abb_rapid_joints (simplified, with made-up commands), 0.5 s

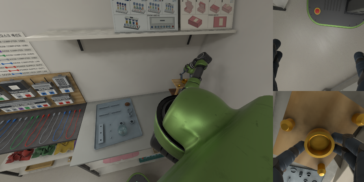R joints 82 65 55 38 -103 122, 245 -898 1131, -2 0 -100, -99 15 2, 44, tips 0 -31 145, 12 31 147, -12 30 147. L joints 0 -55 130 0 -108 0, 73 219 743, 13 0 -99, -99 0 -13, 126, tips 0 75 145, 12 -74 147, -12 -74 147. Torso joints 602. Base. Head -47 41. Camera 88 -65 1617, 52 -55 -65, -73 -68 0
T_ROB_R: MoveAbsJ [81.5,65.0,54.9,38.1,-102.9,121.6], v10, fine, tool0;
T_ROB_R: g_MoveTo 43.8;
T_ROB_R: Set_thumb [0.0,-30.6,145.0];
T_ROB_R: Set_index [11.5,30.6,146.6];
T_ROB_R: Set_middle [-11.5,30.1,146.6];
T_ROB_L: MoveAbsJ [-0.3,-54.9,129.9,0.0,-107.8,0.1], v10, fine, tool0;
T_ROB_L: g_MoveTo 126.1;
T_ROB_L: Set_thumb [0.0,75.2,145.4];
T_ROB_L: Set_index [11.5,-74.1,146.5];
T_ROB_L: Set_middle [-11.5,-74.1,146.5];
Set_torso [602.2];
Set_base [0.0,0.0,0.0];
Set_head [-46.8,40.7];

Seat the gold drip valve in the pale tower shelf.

T_ROB_R: MoveAbsJ [81.5,63.2,56.0,37.8,-101.9,120.8], v30, fine, tool0;
T_ROB_R: g_MoveTo 29.3;
T_ROB_R: Set_thumb [0.0,-17.9,142.2];
T_ROB_R: Set_index [11.5,19.1,144.4];
T_ROB_R: Set_middle [-11.5,19.7,144.6];
T_ROB_L: MoveAbsJ [-0.2,-54.9,129.9,0.0,-107.7,0.0], v10, fine, tool0;
Set_base [-0.1,0.2,0.0];
